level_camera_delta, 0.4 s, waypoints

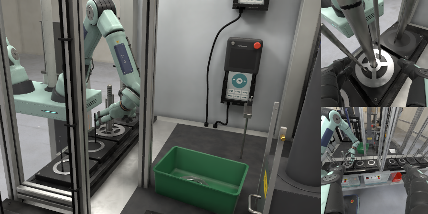R -762 104 1077, 79 49 -37, -43 1 -90, 152, tips 0 -92 177, 15 90 178, -15 90 178. L -191 518 1214, -40 68 61, 87 8 48, 125, tips 0 74 176, 15 -73 179, -15 -73 178. Camera 596, 2 34 94, 100 -5 0

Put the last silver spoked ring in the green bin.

R500500500 L492529515500500500501t500500500i500500500m500500500
